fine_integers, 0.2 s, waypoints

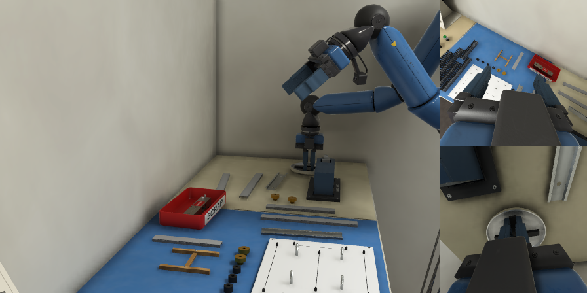R 545 -261 23, 0 0 -100, 99 11 0, 13. L 480 409 371, 68 33 -66, 44 -90 0, 94. Base. Camera 266 1574 497, 31 -93 -21, -95 -32 0
54509,-26131,2292,20914,23436,-17,1289,47987,40869,37134,-26360,-6060,-11924,9360,0,0,0

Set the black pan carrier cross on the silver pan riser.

54562,-26164,2236,21070,23270,-9,0,48006,40878,37147,-26360,-6060,-11924,9360,10,38,0
